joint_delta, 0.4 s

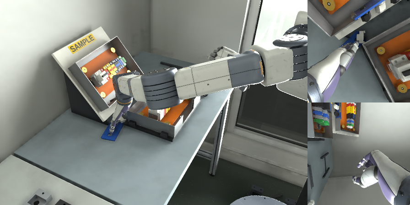R joints 29 41 -78 125 -51 -72 34, 497 -120 191, 83 -41 -37, 55 72 43, 17, tips 15 24 124, 15 69 126, 7 43 74, -10 41 66, -22 39 59. L joints 74 52 -103 75 86 -57 47, 547 342 51, -47 -27 -84, -80 -27 53, 30, tips 56 -104 74, 27 -144 96, 7 -154 100, -18 -145 98, -40 -121 88. Torso joints 779. Base. Camera -140 972 837, 55 -60 -59, -73 -68 0

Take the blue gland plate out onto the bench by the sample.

R500499500500500500499499t500500500i500500500m500500500l500500500 L496519501508500502485501t500500500i500500500m494499499r500500501l499498497 B500500500
